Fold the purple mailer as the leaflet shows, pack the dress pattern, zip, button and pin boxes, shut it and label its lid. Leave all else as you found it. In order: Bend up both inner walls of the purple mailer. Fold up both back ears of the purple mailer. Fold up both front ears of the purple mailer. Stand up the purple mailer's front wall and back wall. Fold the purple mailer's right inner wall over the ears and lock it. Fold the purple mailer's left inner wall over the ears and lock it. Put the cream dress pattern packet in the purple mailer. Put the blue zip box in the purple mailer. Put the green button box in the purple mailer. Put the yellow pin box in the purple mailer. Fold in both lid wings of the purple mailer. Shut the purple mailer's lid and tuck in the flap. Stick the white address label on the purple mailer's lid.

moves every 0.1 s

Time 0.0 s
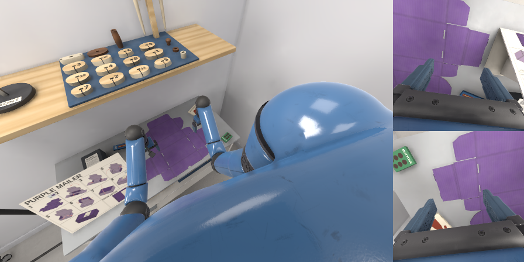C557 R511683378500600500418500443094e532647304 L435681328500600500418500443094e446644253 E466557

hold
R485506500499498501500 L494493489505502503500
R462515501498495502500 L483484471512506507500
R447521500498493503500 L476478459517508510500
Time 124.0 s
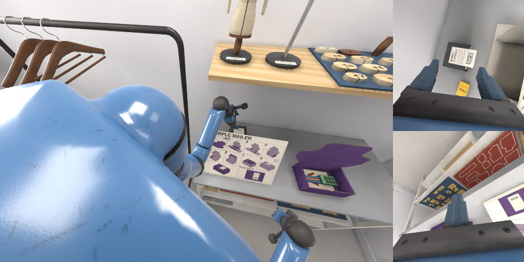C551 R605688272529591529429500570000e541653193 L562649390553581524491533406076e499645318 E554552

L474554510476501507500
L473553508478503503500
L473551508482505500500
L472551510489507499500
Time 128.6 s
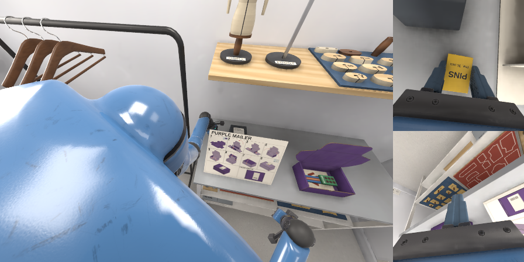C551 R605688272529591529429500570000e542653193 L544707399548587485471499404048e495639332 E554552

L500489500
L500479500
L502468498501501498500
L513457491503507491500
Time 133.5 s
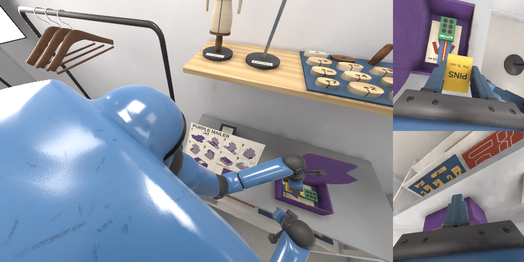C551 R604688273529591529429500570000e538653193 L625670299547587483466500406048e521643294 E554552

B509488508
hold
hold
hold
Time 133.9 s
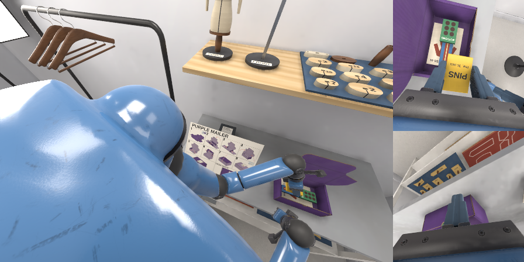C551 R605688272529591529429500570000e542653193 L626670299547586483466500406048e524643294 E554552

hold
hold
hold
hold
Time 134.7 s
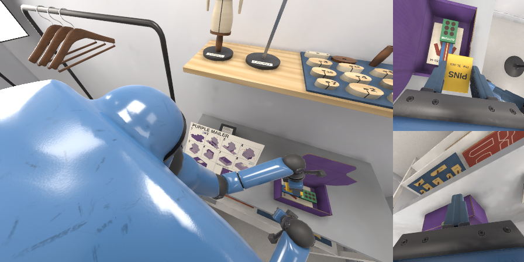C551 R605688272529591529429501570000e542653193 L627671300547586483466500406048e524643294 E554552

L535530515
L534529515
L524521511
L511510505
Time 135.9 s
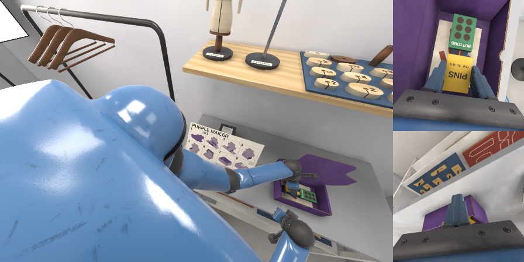C551 R605688272529591529429500570000e541653193 L640696305547587483466500406048e534636297 E554552

L499521500500500500500
L499512500500500500513
L500505500
L500502500
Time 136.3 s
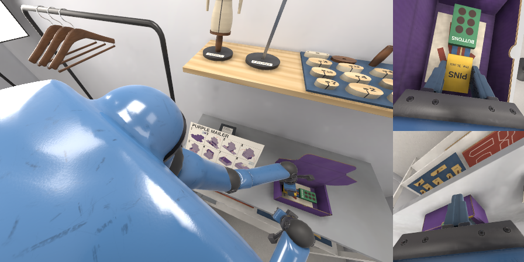C551 R605688272529591529429500570000e542653193 L640701305547587483466500406048e535635298 E554552

hold
hold
hold
hold
hold
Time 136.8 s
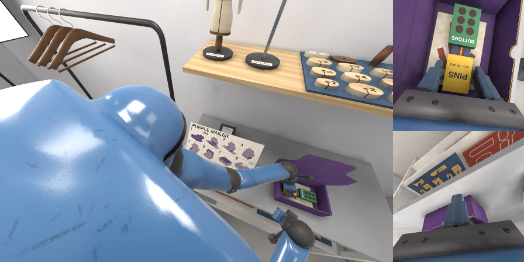C551 R605688272529591529429500570000e541653193 L640701305547587483466500406061e535635298 E554552

L500492500
L500484500
L499476500
L499470500
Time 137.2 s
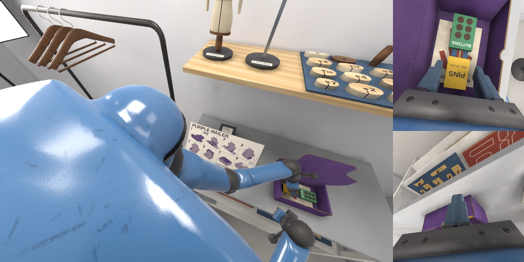C551 R605688272529591529429500570000e541653193 L640693305547586483466500406061e534636297 E554552

L500470500
L497471498
L483468490
R500500500500500500540 L469466483500501500523
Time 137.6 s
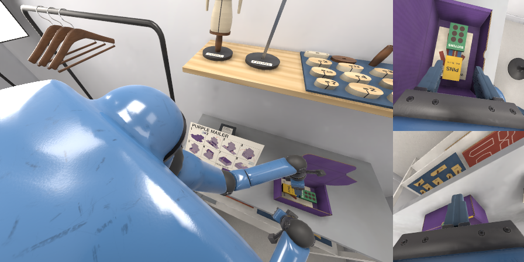C551 R605688272529591529429500570000e541653193 L634679302547586483466500406061e531638296 E554552

R499499500500500500540 L469472483
R499499500500500500540 L477480487
R500500500500500500540 L488490493
R501500500500500500540
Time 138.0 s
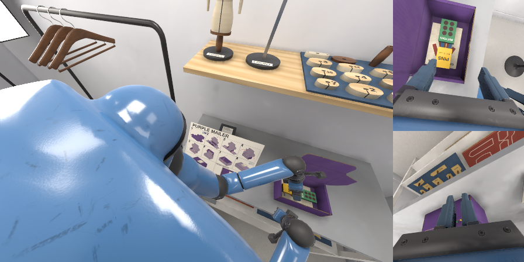C551 R605688273529591529429500570023e542653193 L627671298547586483465501406084e524643293 E554552

R501500500500500500540
R500500500500500500540
R499500500500500500540
L499499500
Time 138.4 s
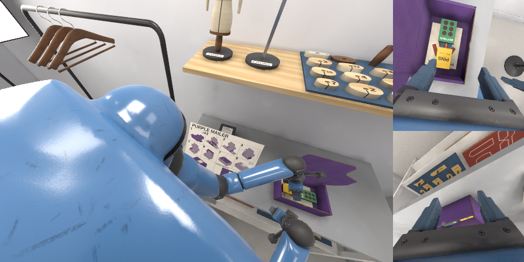C551 R605688272529591529429500570081e541653193 L626671298547586483465500406084e523643293 E554552

hold
hold
hold
B501497501
B504490504
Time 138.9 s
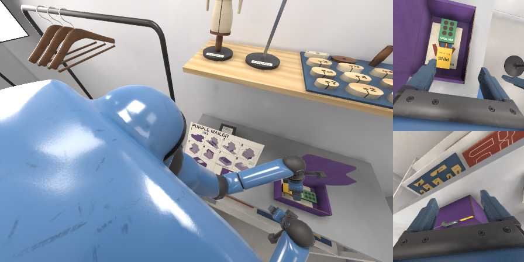C551 R605688272529591529429500570085e542653193 L626671298547586483465500406084e524643293 E554552

B507479509
B510468513
R504501497 B514458517
B517450520
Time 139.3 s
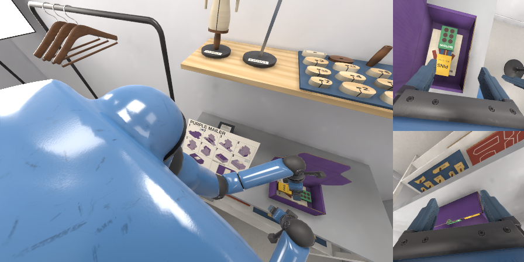C552 R605688272529591529429501570085e543653192 L627671298547586482465500406084e525643293 E554552

B519445522
B519442523
B520441525
B520441525
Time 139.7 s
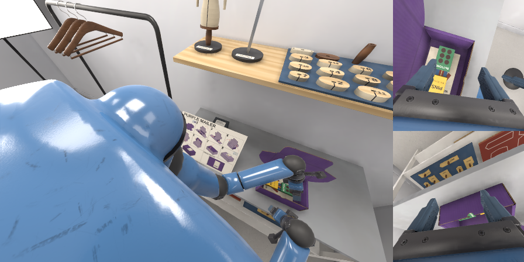C551 R605688273529591529429500570085e541653193 L626671298547586483465500406084e523643294 E554552

B520444524
B518447522
B516454519
B513461516
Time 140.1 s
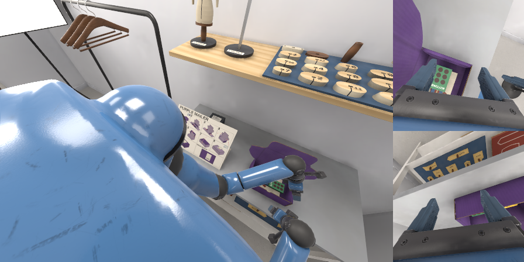C551 R604688273529591529429500570085e541653194 L626671298547587483465500406084e523643294 E554552

B510471512
B506481508
B503492504
hold
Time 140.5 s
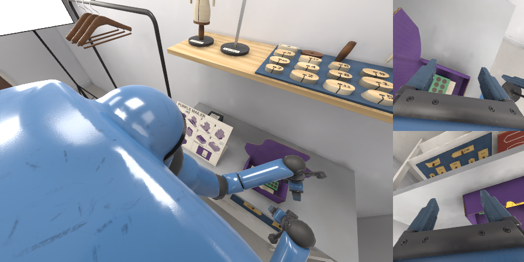C551 R604688273529591529429500570085e540653194 L626671298547587483465500406084e522643294 E554551

hold
hold
hold
hold
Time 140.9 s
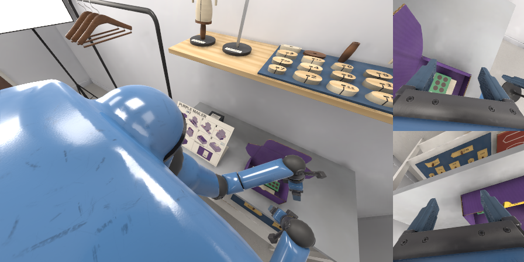C551 R605688272529591529429501570085e542653192 L627671298547586483465500406084e524643293 E554552

hold
hold
hold
hold
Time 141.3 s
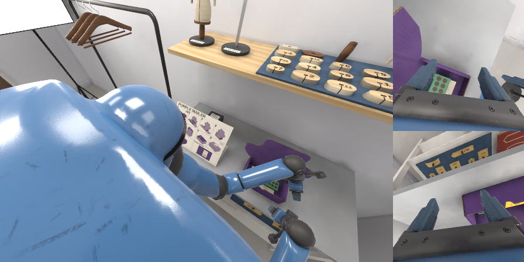C551 R605688273529591529429500570085e541653193 L626671298547587483465500406084e523643293 E554552

R509485507497485498500 L491498506503514503500
R519471513494470497500 L483496512505528505500
R524466516493466496500 L481495515505533506500
R524468517493466496500 L481496516506533507500
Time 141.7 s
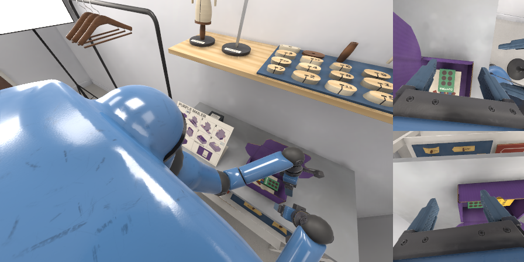C551 R611678277522592532409508540085e550653203 L620670302534590474436502424084e527641298 E554552

R525472520494465494500 L481495516507532505500
R526476523496465493500 L481494516508532502500
R526479526498466492500 L481494516511532499500
R527480527499466491500 L482494518513532496500
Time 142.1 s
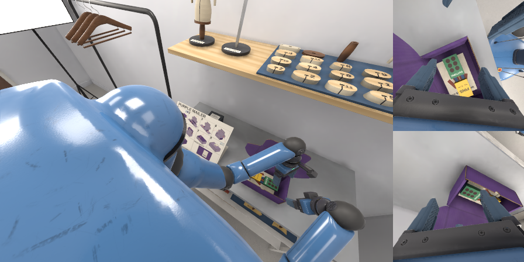C551 R623667287513593535403519487085e565649217 L612667310517595474407507464084e530638301 E554552

R528482528499466491500 L483495519516531493500
R529482528499466491500 L485495519518531491500
R528482528500465491500 L485495519519530494500
R527482526500466492500 L484495520520528497500
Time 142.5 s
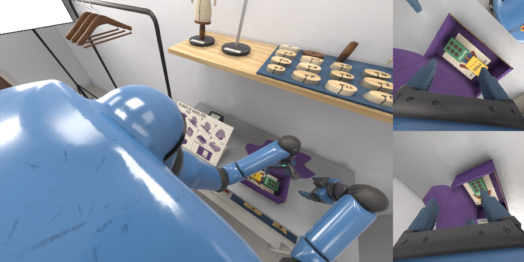C551 R636659300505592539426530440085e580641229 L605665318519598491403520515084e525641300 E554552

R522485521499473493500 L484495520520528499500
R515489515500482495500 L483494519520528500500
R507495507500491497500 L483493519519528502500
R501498501500497499500 L483494518517528504500
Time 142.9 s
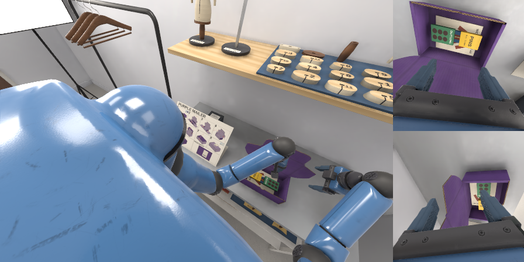C551 R643654307500592539450534420085e588633236 L597663327520597513419509559084e519645297 E554552

R499499500 L483494518515528505500
L484494518514529506500
L485494518513530506500
L485494518512530506500
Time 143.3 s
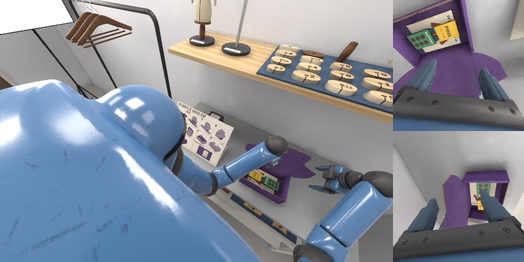C551 R643654307500592539450534420085e588633236 L590660335521595524453488588084e514647297 E554552

L484494517511531506500
L484494517509532507500
L484494516507532506500
L484494515506532505500
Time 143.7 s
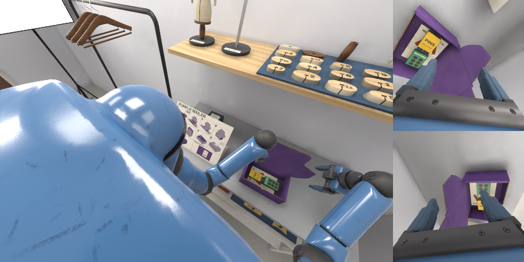C551 R643654307500592539450534420085e588633236 L583657343525593526501473596084e509648299 E554552

L485494515505532503500
L486494514503531502500
L489495511503525500500
L493497508503518498500
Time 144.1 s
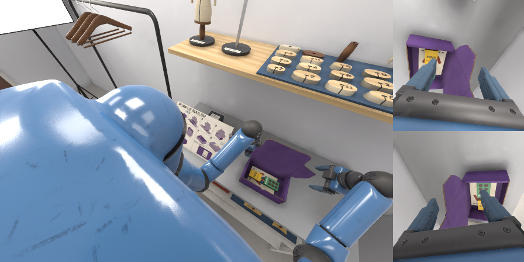C551 R643654307500592539450534420085e588633236 L577655349533593519543468584084e505649301 E554552

L496498504502510498500
hold
hold
hold
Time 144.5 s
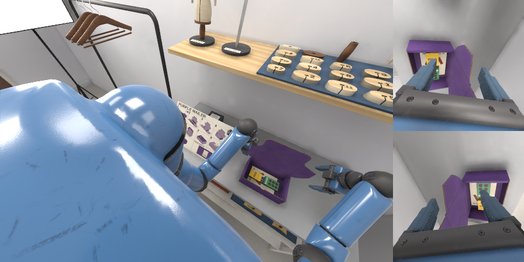C551 R643654307500592539450534420085e588633236 L576654350536592517550465579084e504649302 E554552

R502511505500500500485 L505511502500500501485
R503522510500500499460 L509522505499500501460
R502524511500500499460 L510524505499499500460
R501521510499500500460 L508521504499499500460
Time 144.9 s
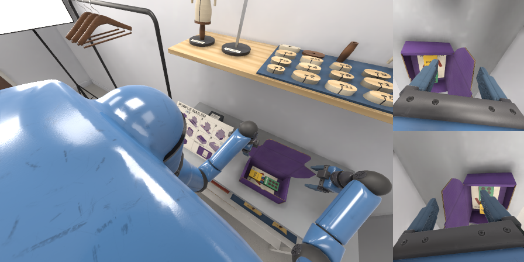C551 R644662311500592539450534420085e587633237 L579662351535592517550467580071e504649301 E554552

R499512505495500503500 L505513502496500503460
R499503501492501506460 L501504500492500506460
R500500501494501505460 L501499500493500504460
R500499501497500502460 L501500500496500502467
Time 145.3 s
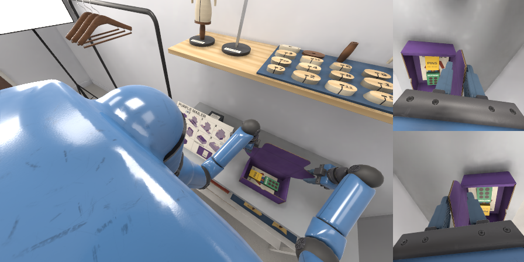C551 R644665312495595531448524418028e590629241 L580665352530595509551476582018e507648304 E554552

R500499500498500500472 L500501500
R500500499499502501500 L499502499499498500500
R497501496502513503500 L498503496499487498500
R494502493504526505500 L497503492498474495500
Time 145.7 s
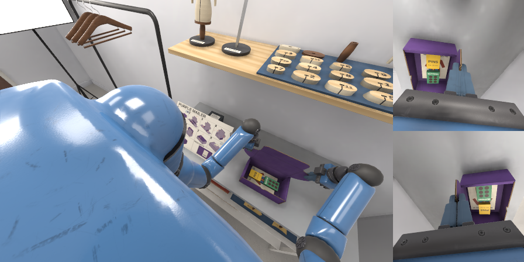C551 R643665312495595531440522423006e590630240 L580665351530595508544479587002e507648304 E554552

R490503492504535507500 L497504488496464493500
R487504492505541508500 L498505485496458492500
R484504494506545509500 L501505484495455491500
R482504497506546509500 L504504483494454491500
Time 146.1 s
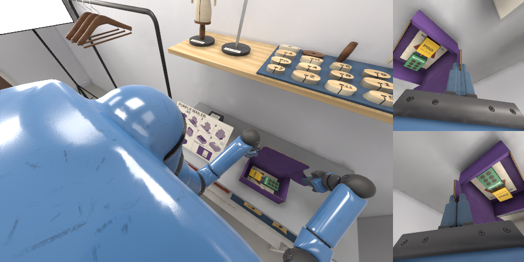C551 R638666308506592538405518473006e581639233 L579666345532592521484483597002e501651297 E554552

R482503501506546509500 L507504485494454491500
R482503504506545510500 L510503486494454491500
R483503506507543509500 L511503487495457491500
R485503507507539507500 L511503489497461490500
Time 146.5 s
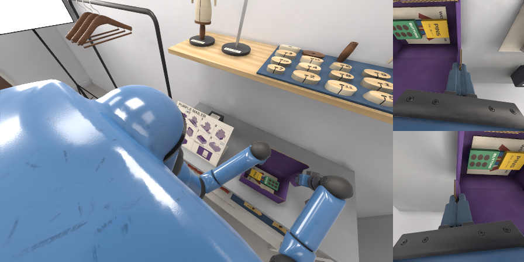C551 R631667309521590538409504542003e571644229 L583667339524591534423496564002e502651293 E554552

R488505505507531505500 L509504491499469490500
R490506501509522502500 L506505492502478491500
R491510496512511497500 L500509491508488490500
R492514491515503492500 L495513489514497489500
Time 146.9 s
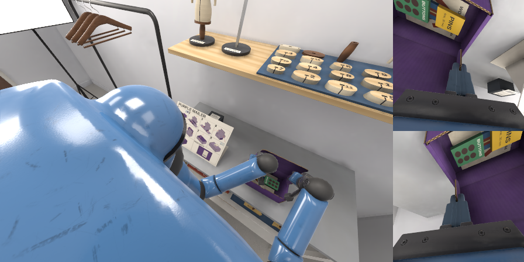C551 R626669308533584543429493570002e563648222 L585669335524584548406507534002e499652289 E554552

R492517489516498489500 L492516488517502490500
R493519489516496488500 L491517489518503490500
R495520490516495486500 L492518491519504491500
R496520490516495485500 L493519493520505492500
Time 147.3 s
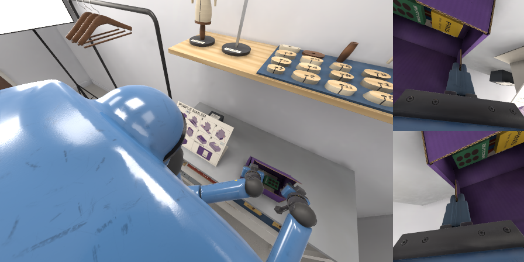C551 R624676304545562564424489564002e550653204 L581677331538562568409511540002e481654285 E554552

R497519492514495485500 L494518495519505493500
R498518494512495486500 L495516496518505494500
R499515495510496488500 L497513497515504496500
R500512496507498491500 L498510498511504497500
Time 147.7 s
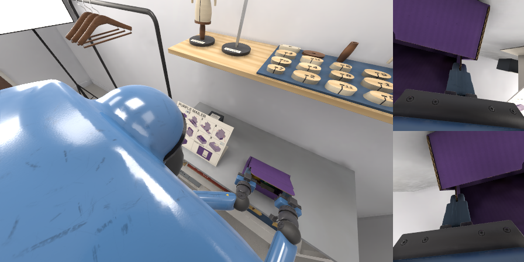C551 R623684301551537578418494556002e542653194 L579684329547538580413506549002e472653286 E554552

hold
R501500500498499500500 L500498500499501501500
R502491502490499505500 L502490502492500506500
R503485504483499508500 L503483504485501511500
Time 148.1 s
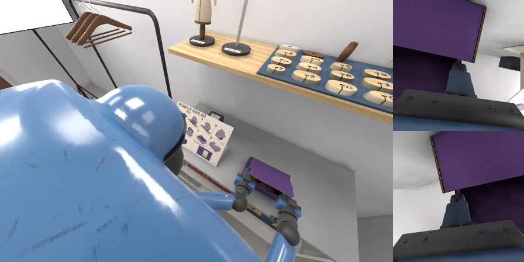C551 R623683301550540577417496555002e543653195 L579684329547541578414504550002e472653286 E554552

R505482505481498509500 L503481506484503513500
R506483505482497508520 L504482507485504513520
R506486505485497506500 L504485507488504511500
R504489504488497504528 L502488505491504508528
